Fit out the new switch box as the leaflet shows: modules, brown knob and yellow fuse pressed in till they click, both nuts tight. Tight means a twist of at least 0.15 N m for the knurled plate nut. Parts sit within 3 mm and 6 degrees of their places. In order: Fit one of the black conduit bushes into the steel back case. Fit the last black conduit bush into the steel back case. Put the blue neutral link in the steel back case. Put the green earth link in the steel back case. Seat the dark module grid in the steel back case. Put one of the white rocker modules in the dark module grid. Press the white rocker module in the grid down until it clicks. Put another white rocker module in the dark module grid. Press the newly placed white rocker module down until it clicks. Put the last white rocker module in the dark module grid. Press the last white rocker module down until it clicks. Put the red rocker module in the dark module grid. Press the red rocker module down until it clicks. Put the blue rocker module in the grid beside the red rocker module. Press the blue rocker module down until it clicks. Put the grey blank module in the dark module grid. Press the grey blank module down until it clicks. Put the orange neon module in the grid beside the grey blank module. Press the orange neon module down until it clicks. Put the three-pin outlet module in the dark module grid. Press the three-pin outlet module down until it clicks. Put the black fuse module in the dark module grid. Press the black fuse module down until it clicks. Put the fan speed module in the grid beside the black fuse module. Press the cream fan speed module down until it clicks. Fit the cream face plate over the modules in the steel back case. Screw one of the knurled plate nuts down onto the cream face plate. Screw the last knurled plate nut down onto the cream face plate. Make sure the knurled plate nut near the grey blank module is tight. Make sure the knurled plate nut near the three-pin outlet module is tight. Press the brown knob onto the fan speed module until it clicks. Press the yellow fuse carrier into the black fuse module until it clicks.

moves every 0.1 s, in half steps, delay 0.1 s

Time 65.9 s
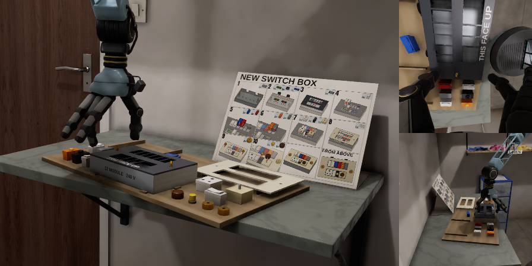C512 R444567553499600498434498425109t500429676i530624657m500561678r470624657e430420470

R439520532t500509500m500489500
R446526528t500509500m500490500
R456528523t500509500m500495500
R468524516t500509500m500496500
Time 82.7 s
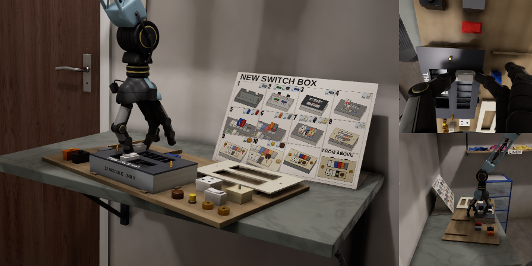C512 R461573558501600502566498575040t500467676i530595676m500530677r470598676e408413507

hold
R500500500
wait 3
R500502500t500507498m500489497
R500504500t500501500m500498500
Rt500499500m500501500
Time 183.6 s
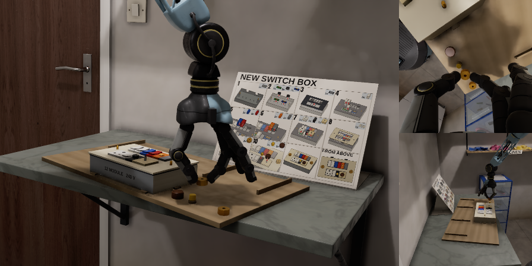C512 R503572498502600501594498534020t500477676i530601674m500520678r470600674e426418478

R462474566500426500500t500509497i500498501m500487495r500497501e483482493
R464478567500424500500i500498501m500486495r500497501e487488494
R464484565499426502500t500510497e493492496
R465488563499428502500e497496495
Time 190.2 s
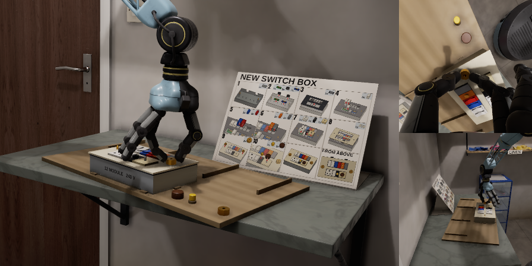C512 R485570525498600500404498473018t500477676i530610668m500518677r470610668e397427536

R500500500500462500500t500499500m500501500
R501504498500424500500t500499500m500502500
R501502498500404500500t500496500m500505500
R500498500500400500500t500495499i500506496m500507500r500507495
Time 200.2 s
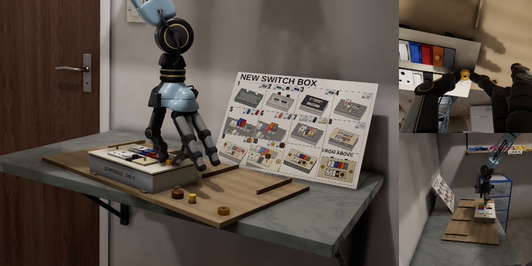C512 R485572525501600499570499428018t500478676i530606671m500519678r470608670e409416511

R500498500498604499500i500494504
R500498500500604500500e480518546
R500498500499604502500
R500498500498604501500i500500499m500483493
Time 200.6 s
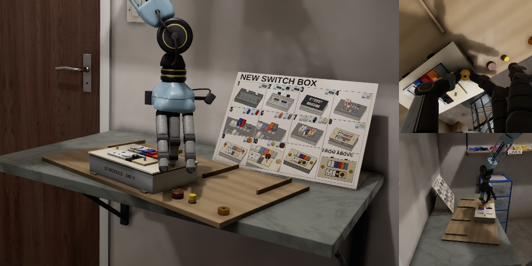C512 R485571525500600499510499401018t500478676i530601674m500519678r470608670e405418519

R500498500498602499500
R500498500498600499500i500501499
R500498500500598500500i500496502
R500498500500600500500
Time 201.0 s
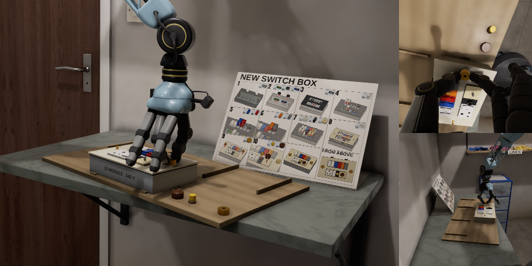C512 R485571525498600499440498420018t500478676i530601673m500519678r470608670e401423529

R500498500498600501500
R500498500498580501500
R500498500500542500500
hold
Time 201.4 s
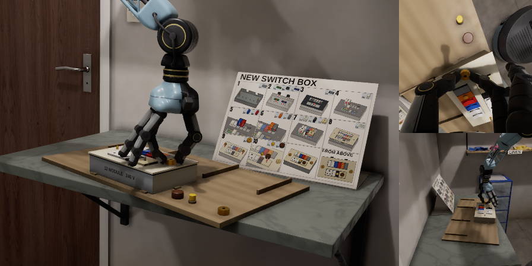C512 R485571526497600500404497472018t500478676i530597676m500519678r470608670e397429537

R498498499500500500500
R498498499
Rt500506498i500499500m500490497
Rt500501500i500499500m500499500
Rt500499500i500501500m500501500
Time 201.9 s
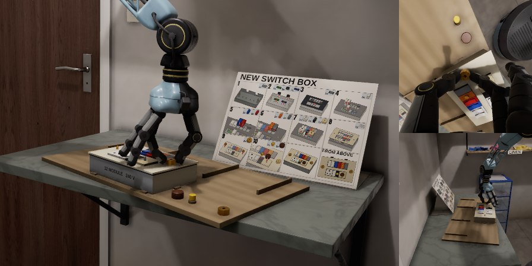C512 R485571525497600500404497473019t500477676i530596676m500519678r470608670e397429537

R500496500i500501500
R500496500500482500500t500500499m500501499
R501498498500444500500t500499500
R499500498500414500500t500495500m500504500
R501498498500402500500t500494500i500513492m500505500r500508494
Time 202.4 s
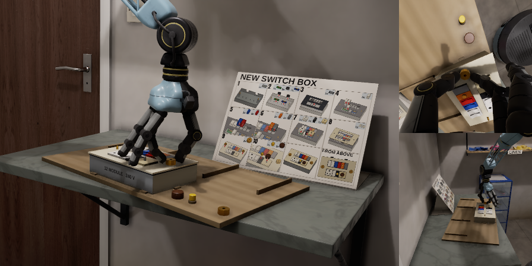C512 R485571525497600499410497456022t500476676i530597676m500521678r470608670e398427535

R500496500500400500500t500494499i500517490
R502494501501400498500t500498500i500516490r500509493
R501494498502400501500t500501500i500516489r500510492
R500496500502398501500i500511491r500508493
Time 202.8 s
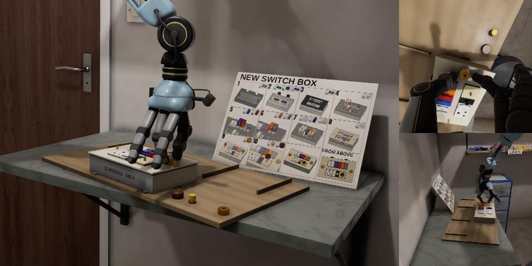C512 R485570525499600498462497407032t500470676i530612667m500525678r470616665e401422527

R500498500500396500500i500508493r500506495
R500500500500396500500i500504496
R500500500502396501500r500503497
R500498500502396501500e526480439
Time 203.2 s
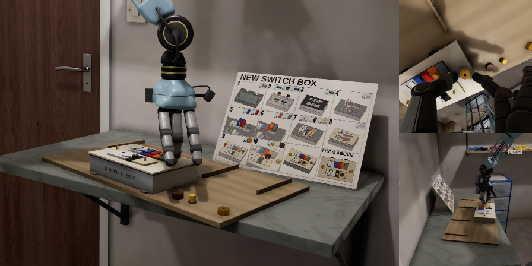C512 R485570525500600498545498411031t500472676i530623658m500525678r470623658e406416514

R500498500502396499500
R500500500502396499500i500501500r500503497
R500500500502396501500
R500500500500396500500
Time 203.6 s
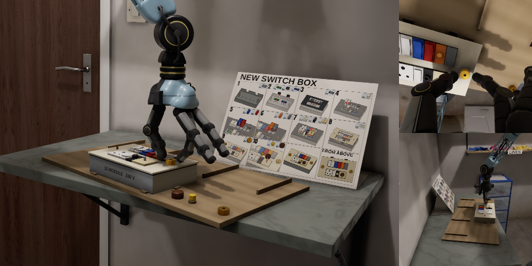C512 R485570525502600499591498459031t500472676i530625657m500526678r470622660e410414505

R500500500500396500500
R498502501502396501500
R500504500502396501500
R500504500502396501500
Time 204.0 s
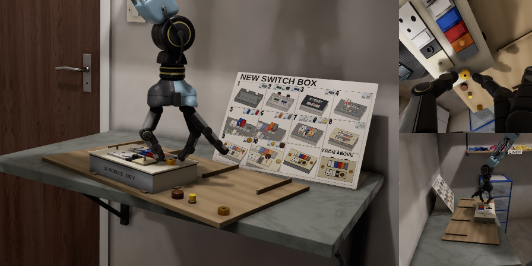C512 R485570526502600501594498535031t500472676i530625657m500526678r470622659e415413494

R500506500500394500500
R500506500500404500500
R500504500502442501500
hold
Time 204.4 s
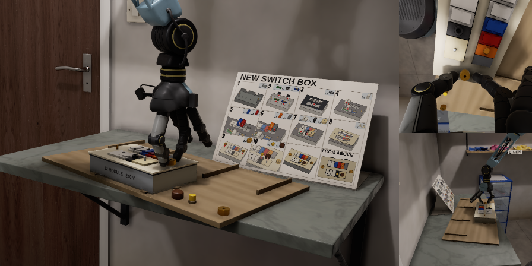C512 R485571525501600502544498590031t500472676i530625657m500526678r470622659e421414484

hold
hold
Rt500502500m500499500r500503497
R498500499500502500500t500505500m500495500
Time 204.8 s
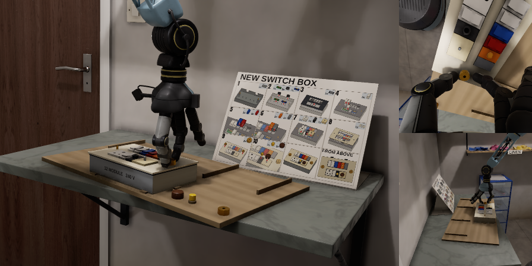C512 R485572526500600503537497593030t500472676i530625657m500525678r470622659e422415482

R498500499500504500500m500492500
R500500500500512500500t500505500m500496500r500503497
R500500500500546500500t500505500m500496500
R500500500500582500500t500502499m500497499
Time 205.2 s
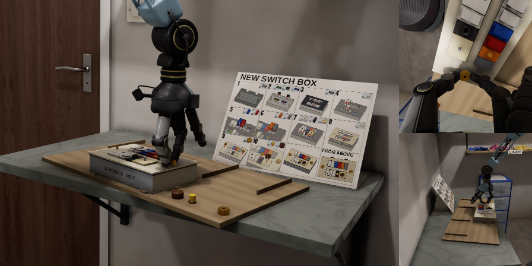C512 R485572525500600503540497591021t500476676i530625657m500520678r470621660e422414483

R499498502498602499500t500506498i500497503m500490497r500501499
R500500500498606501500t500510496i500493506m500484493r500497502
R500500500500606500500t500511496i500492507m500483493r500493505
R500498500500606500500t500512496i500492506m500483493r500493505
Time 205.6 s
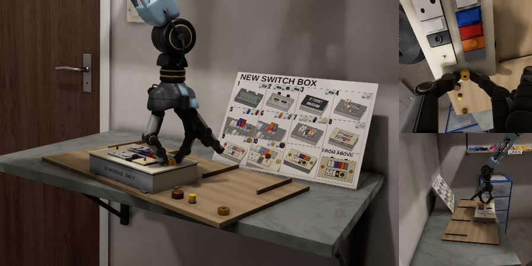C512 R485572525501600501589498546019t500477676i530622659m500519678r470618663e417414493

R500498500498604499500i500492506m500483494r500496503
R500498500498604501500i500492506r500499500
R500498500498604499500i500492505r500501499e477508550
R500498500498604499500
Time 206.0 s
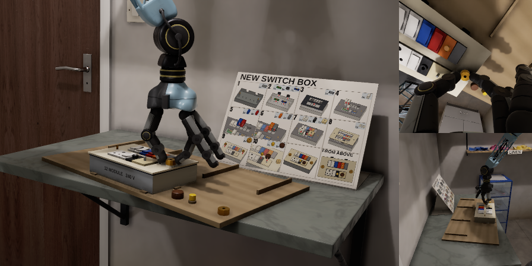C512 R485572525501600500596499471018t500478676i530612667m500519678r470607671e411415504

R500498500500604500500
R500498500500604500500i500494503r500504497
R500498500498606499500i500493504
R500498500498606499500i500493504
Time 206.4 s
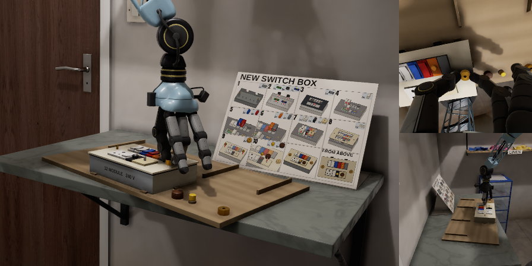C512 R485572525500600499549499413018t500478676i530605671m500518678r470603673e407417514

R500498500498604499500i500494503
R498498499500600500500
R500498500500600500500
R500498500499600502500i500498501
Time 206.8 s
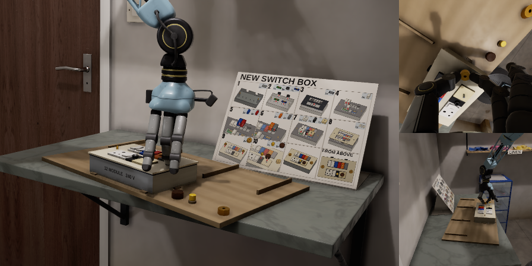C512 R485572525499600498474498403018t500478676i530597676m500518678r470602674e402421525

R500498500498600501500
R499498502498600499500
R498498501498596499500
R498498499500566500500
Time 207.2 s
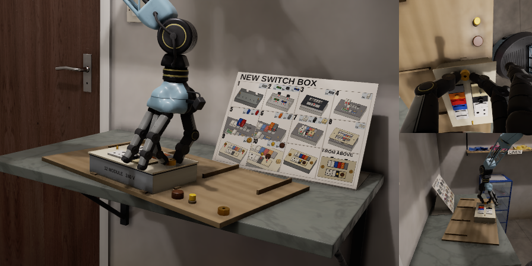C512 R485571525498600499416497446018t500478676i530595676m500519678r470602674e398427534

R500498500500528500500
hold
hold
hold
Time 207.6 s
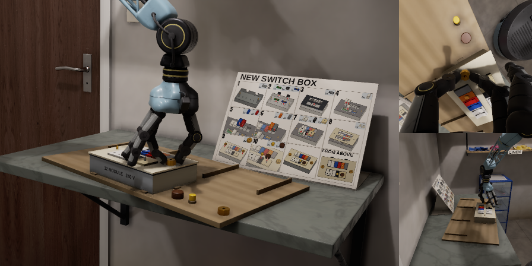C512 R485572525497600500404497474018t500478676i530595676m500519678r470602674e397429538

hold
hold
R498496499
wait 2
Rt500510496i500499500m500485494r500506497
R498496499500498500500t500504499m500494498r500502499
Rt500499500i500501500m500501500r500499500
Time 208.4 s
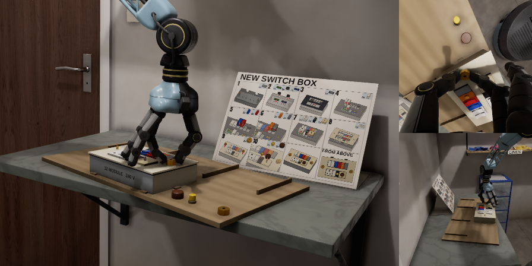C512 R485571525497600500404497473018t500478676i530594677m500518678r470604673e397429537

R500494500500494500500i500501500
R500494500500462500500m500501500r500498501
R500498500500424500500t500499500m500501500
R501498498500404500500t500497500i500505497m500503500r500505498
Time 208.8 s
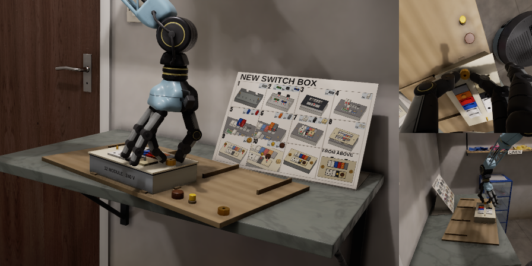C512 R484571525498600499411497455020t500476676i530596676m500520678r470602674e397428536

R501498498500400500500t500494500i500511494m500506500r500508495
R500496500502400501500i500517490r500513491
R500494500502400501500t500497500i500516490r500508495
R500494500500400500500t500500499i500516489r500513490
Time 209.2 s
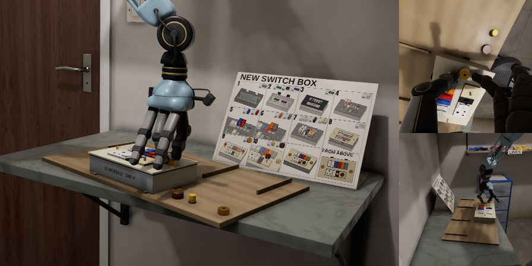C512 R485570525498600498464498407031t500471676i530609669m500525678r470610669e401422528

R500498500500400500500t500501500i500512491
R500500500502400499500i500508493r500509492
R501500498502398501500r500506495
R500498500500396500500i500503497
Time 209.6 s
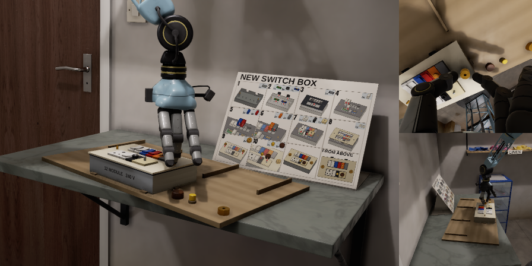C512 R485570525500600498545498411031t500472676i530621660m500526678r470623659e405416516

R499500502500396500500
R500500500502396501500
R501498498502396501500
R500498500502396501500i500504496
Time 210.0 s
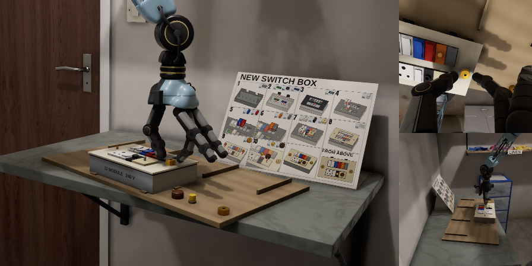C512 R485570525501600499591498459031t500472676i530622660m500526678r470625657e409414508

R498502501502396501500i500504496
R500502500502396499500
R501504498502396499500
R500504500500396500500e530502440
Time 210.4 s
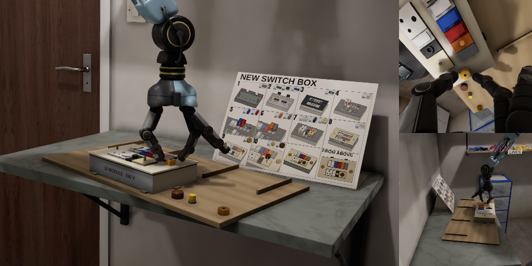C512 R485570525502600501594498535031t500472676i530622660m500526678r470625657e414413497

R500506500500394500500
R500506500502396501500
R500504500502422501500
R500502500500464500500
